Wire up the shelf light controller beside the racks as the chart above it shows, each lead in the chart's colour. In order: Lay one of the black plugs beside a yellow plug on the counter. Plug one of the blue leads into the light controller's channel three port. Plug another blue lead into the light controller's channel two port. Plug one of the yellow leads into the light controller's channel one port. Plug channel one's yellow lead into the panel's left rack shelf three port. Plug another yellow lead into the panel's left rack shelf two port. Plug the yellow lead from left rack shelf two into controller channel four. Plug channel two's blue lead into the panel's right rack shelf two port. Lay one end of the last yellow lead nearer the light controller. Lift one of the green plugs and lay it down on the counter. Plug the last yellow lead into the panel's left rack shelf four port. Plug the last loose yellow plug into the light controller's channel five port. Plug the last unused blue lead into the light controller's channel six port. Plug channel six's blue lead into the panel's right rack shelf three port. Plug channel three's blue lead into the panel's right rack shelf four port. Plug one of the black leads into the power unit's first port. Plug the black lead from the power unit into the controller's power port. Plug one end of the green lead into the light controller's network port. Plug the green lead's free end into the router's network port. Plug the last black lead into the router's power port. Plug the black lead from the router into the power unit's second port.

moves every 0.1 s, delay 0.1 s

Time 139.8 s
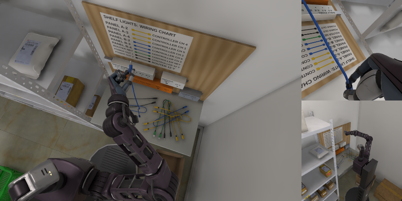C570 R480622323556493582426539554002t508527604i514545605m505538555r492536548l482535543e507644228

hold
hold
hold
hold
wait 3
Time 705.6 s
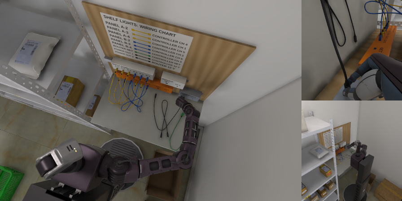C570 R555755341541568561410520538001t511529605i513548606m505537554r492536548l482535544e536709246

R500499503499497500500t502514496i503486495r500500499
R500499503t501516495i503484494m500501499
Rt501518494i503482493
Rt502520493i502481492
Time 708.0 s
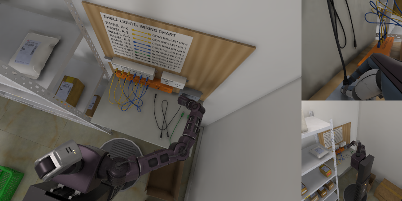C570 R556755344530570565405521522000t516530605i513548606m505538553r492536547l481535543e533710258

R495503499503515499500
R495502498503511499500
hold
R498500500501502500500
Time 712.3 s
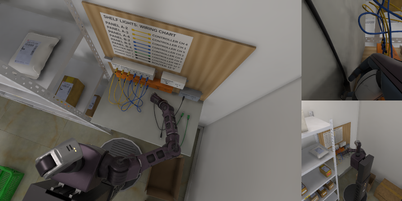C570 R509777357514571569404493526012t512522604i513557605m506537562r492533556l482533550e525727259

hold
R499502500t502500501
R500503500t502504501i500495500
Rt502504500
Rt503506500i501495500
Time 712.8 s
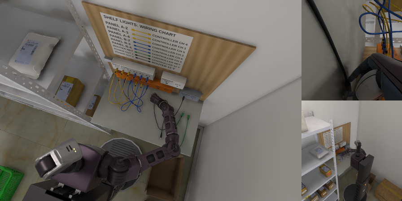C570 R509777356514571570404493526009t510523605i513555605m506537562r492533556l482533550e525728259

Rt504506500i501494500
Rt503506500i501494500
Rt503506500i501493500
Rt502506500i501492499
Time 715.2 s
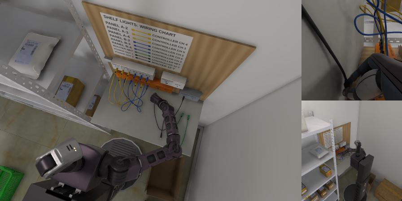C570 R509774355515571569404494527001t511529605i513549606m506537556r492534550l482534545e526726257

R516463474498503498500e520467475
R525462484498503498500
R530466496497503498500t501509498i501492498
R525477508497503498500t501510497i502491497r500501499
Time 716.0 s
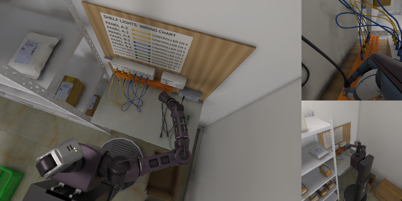C570 R524755350522574564406500534001t511529605i513549606m506537556r492535550l482534545e534712251

hold
hold
hold
hold
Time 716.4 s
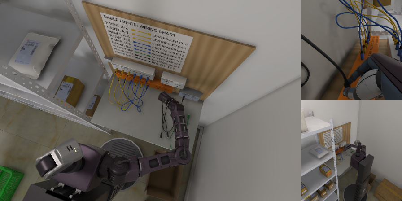C570 R524755350523573564406500534001t511529605i513549606m506537557r492535550l482534545e534711251

R499500501501503499500t502510497i502490497m500500499
R498500502503505498500i502489497m500500498r499500499
R498500502503504499500i502489496r499500498l500500499
R499499503t501511497m500500498
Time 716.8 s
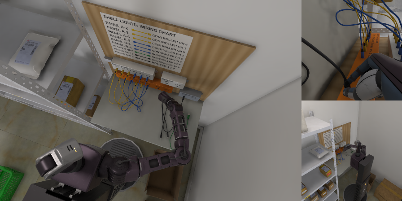C570 R524755351526572565407500538001t511529605i514548606m506537556r492535550l482534545e534711251

R500499503r500501498l500501499
R500499503
R499499502
R499499502500499500500
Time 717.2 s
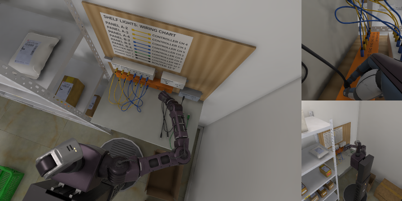C570 R524755352527571565408500538001t510529605i514548606m506537555r491536548l482535544e534712251

R500499502500498500500
R500499502500497499500t503512496m500501499l500500499
R501500503500497499500t503514496i502488496
R501500503500497500500t503516495i502486495m500500499r500500499
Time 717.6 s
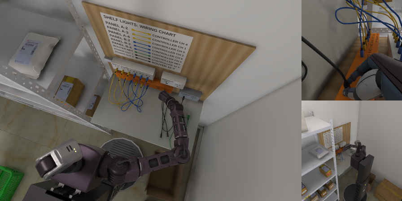C570 R524755352525571566406500535001t511529605i514548606m506538554r492536548l482535544e534712252

R500500503500498500500t502517494i502484494m500500499
Rt502519493i502482493
Rt502520492i502480492
hold
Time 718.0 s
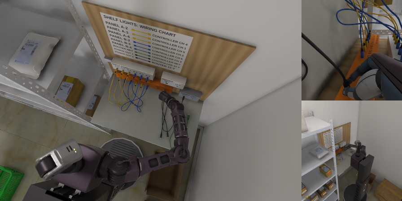C570 R525755352523572566406500533001t512530605i513548606m506538553r492536547l482535543e533713253

hold
R501499504500499500500t503523490i504477489
R501498504t503524490
R500498505501498500500i504476488
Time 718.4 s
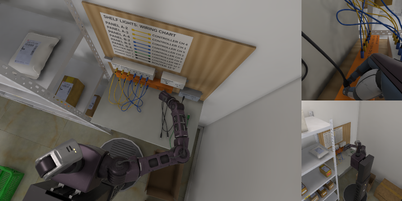C570 R525755352522572566405500532000t512530605i514548606m506538553r492536547l482535543e533713253

R501499505501498500500
R502500506500497500500
R502500507500496500500i504477489
R503500509501495499500
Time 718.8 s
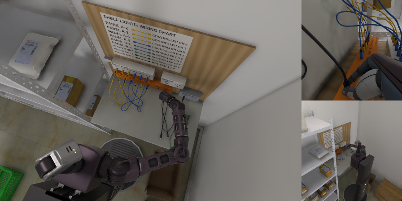C570 R525754352520572567404500529000t512530605i514547606m506538553r492536547l482535543e533713254

R503501510501496499500
R503501511500496500500
R504501513500496500500
R504501514501496500500
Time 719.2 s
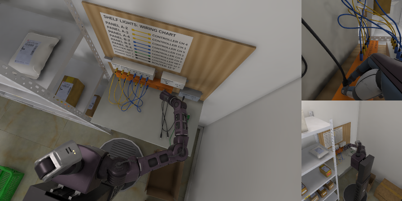C570 R525754353515572568403500522001t515529605i515547606m506538553r492536547l482535543e532714256

R504501514501496499500
Rt502518491
R500498500500500499500t502517492i503481490
R499498498500504500500
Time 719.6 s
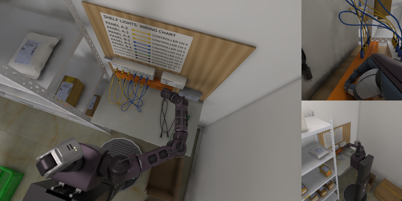C570 R526755357513572569402500518000t514537603i515543605m506538553r492536547l482535543e531715261

hold
hold
Rt502517492
Rt501511495i502487494m500501498r500501499l500501499
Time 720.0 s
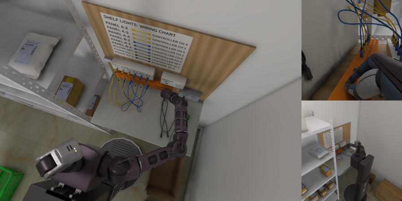C570 R526755357515572568402500521000t513536603i514543605m506538553r492536547l482535543e531715260

Rt500502499i501496499r500501498l500501498
Rt500499500i500499500m499500500r500501500l501500500
R498501497t500498500i499499500m500499502r500499501l500499501
R496504488500502500500t499494500i499503500m500499504r500498502
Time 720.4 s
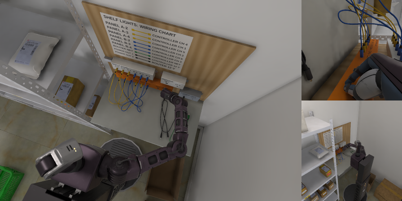C570 R526755357515572568402500521000t513535603i515544606m505538552r492537546l482535542e531715260

R493513478501504500500t500490501i499510501m500499505r500497505l501498504
R491529470501506500500t500488501i498514500m500499506r500500506l501499505
R492540473501506500500i498511500m500500505r500499504l501499504
R496537487500505500500m500500503
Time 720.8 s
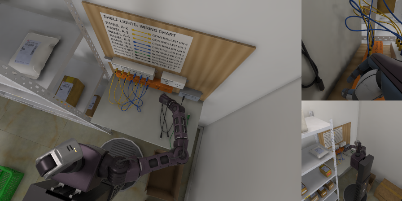C570 R524763348519571568404500527009t513524604i514554606m505537558r492534552l482534547e533716251

R500526500500503500500m500500502r500500502l500500501
R500513505m500500502r500500502l500500501
Rl500500501
Rt500501500r500500502l500500501
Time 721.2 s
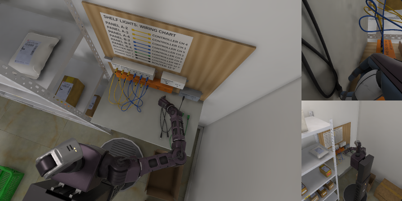C570 R524772347521571567405500531014t513521604i513558606m505537561r492534554l482533548e531721249

Rm500500501l500500501
hold
hold
R502505506502501503500
R504510512503502506500
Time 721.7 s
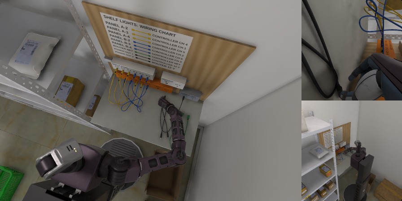C570 R524772347521571567405500531013t513522604i513558606m506537562r492534556l482533549e531721249

R504512513502502505500
R502509510
R501507506
R500505503
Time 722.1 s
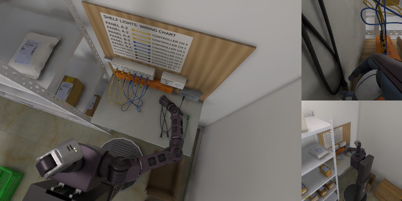C570 R526776352519570569406493533013t513522604i513558606m506537562r492534556l482533549e527726254

R500503501
hold
hold
R499501501
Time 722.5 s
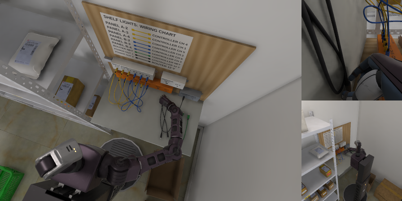C570 R526777352519570569406494533012t511523604i513558606m506537562r492534556l482533549e526727255

Rt503499501
R499502501
R499503500
Rt502504500i500495500l500499501
Rt502505500
R499503501i501495500
Rt503505500i501494500
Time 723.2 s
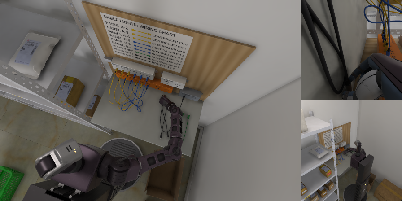C570 R526777352519570569406494533009t510524604i512555606m506537562r492534556l482533550e526727255

Rt503505500i501494500
Rt503505500i501493500
Rt502505500i501491499
Ri501490499
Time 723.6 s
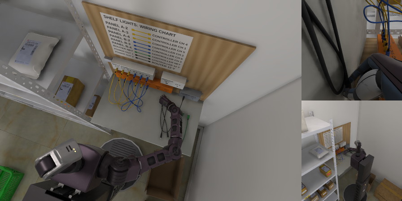C570 R526777353519570569406493533003t510529605i513552607m506537562r492534556l482532550e526728255

Rt502505498i501491497r500500499
Rt503509497i502487495m500500497r500500497l501500498
R500501500i502489496
R500498499i502491496
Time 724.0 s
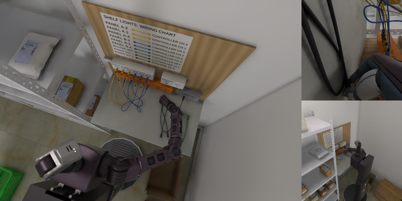C570 R526777353519570569406493533001t510529605i513548607m506537562r492534555l482532550e526728256

R500497499m500500497r500500498l501500498
Re503495500
Rt502508498i501494498m500500497r500500498l500500498
Rt501506498i500495498m500500498r500500498
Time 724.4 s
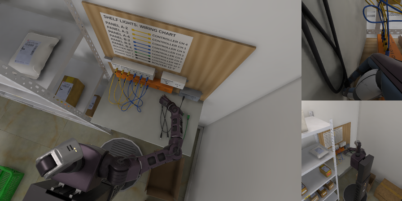C570 R526777352519570569406493533001t511528605i514548606m506537558r492534552l483532547e527727255

Rm500500499r500501498l500501499
Rt501507498r500501499
R499497500m500500501l500501500
R499495500
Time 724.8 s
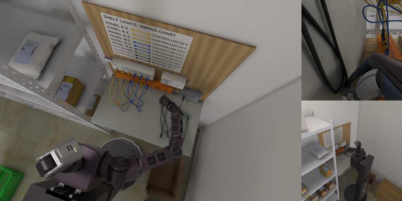C570 R526777353519570569406493533002t512529605i513549606m506537556r492535550l482533546e527726255

R499495499
hold
hold
hold
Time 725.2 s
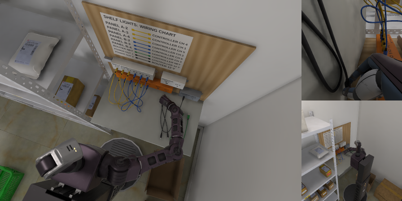C570 R526775352519570569406493533001t512529605i513549606m506537557r492535550l482534546e527725255

R495492491
R492483483499500499500
R490471478498500498500
R490463481498500498500
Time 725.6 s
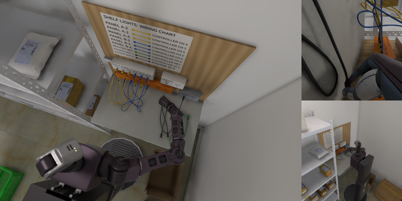C570 R524771348520571568406495533001t512529605i513549606m506537557r492535550l482534546e530723251

R493461492497501498500i501493498
R497463505497501497500t500508498i501492498
R501474515t500507498i501493498m500500499l500500499
R503486517498500499500t500506498
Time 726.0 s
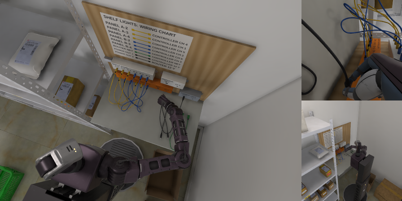C570 R523757346523572565406499534001t511529605i513549606m506537557r492535550l482534546e534713246

R502495511
R501498505i501494498m500500501l500500501
Rt501507498r500500501
hold
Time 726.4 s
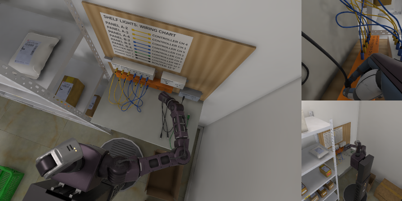C570 R524755350523573564406500534002t511529604i513549606m506537557r492535550l482534546e534713251

hold
hold
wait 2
R499500500502502499500
R499500501504503498500
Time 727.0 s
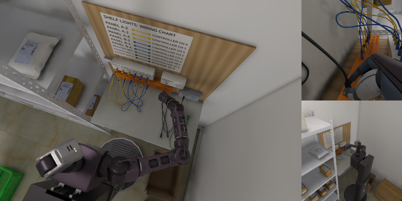C570 R524755350523573564406500534002t511529604i513549606m506537557r492535551l482534546e534713251

R500501501505504497500
R500500502505504498500
R499500501503503499500e501498498
hold
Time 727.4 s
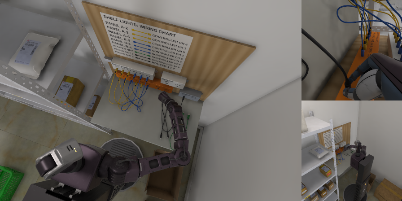C570 R525755351529568567408500539002t511529604i513549606m506537557r492535551l482534546e534713249

hold
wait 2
R499500500t501508498i501493498
R499500501501501500500t501510497i501491498m500500499r499500499l500500499
Rm500500498r499500498l500501498
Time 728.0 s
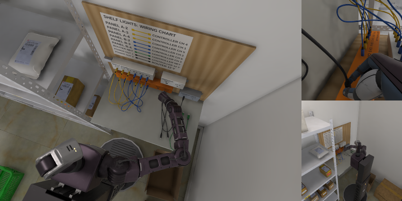C570 R525756351529568567408500540001t511529604i513549606m506537557r492535551l482534546e534712249

R499499501i502490497
R500499501m500500498r500501498
R500499502t502510497m500500498
R499499502500499499500
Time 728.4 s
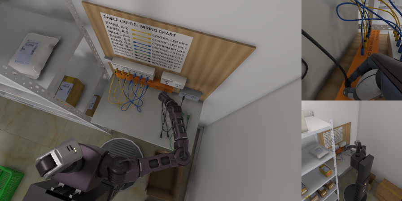C570 R525756352530567568409500541001t511530604i514549606m506537555r491535549l482535544e534713249

R499499502
R500499502500498500500
R500499503500497500500
R500499503500496500500t502511497i501490497r500500499l500500499
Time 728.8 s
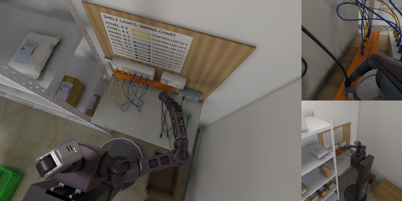C570 R525755352529567568408500539001t511530604i514549606m506537554r491536548l482535544e534713250

R500499503500497500500t502513496i501488496
R501500502500498500500t501514495i501486495m500500499
R500500502t501515494i503483493
Rt501517494i503482493
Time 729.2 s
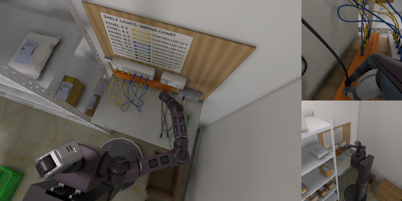C570 R525755353526568569406500535000t512530604i513549606m506537553r491536547l481535543e533714251

Rt501518493i503480492r500501499
Ri502481492
hold
hold
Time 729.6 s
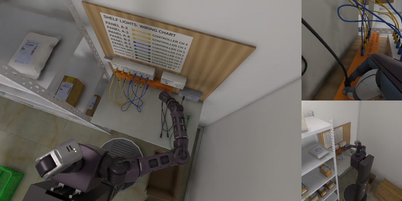C570 R525755353526568569406500535000t512530604i514549606m506537553r492536547l481535543e533714251

R500499502t502522491i504478490
R501499503500499500500t502523490i504477489
R501499503500498500500
R501499504500498500500t502522490
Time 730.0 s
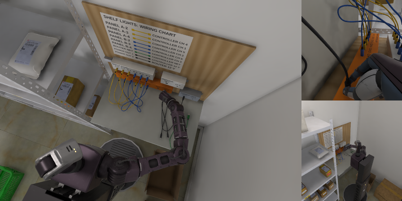C570 R525755353525568569406500534000t512530604i513548606m506537553r492536547l481535543e533714252

R501500505500497499500
R502500506501496499500
R502500507501495500500
R502499507501495500500
